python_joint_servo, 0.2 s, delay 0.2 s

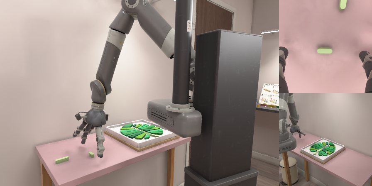R joints -52 35 0 126 28 15 0, 317 380 906, -1 18 -98, 95 30 5, 147, tips 0 -89 177, 30 126 156, 0 82 181, -30 126 155. Torso joints 858. Base. Camera -535 515 1259, 91 -41 -12, -41 -91 1
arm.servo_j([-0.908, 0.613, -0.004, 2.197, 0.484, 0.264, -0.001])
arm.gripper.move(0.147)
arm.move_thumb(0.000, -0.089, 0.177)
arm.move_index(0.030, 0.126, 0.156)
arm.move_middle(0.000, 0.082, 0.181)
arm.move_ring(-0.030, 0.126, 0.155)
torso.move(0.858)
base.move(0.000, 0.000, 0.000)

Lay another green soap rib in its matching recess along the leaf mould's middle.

arm.gripper.move(0.100)
arm.move_thumb(0.000, -0.065, 0.183)
arm.move_index(0.030, 0.127, 0.156)
arm.move_middle(0.000, 0.055, 0.185)
arm.move_ring(-0.030, 0.127, 0.155)
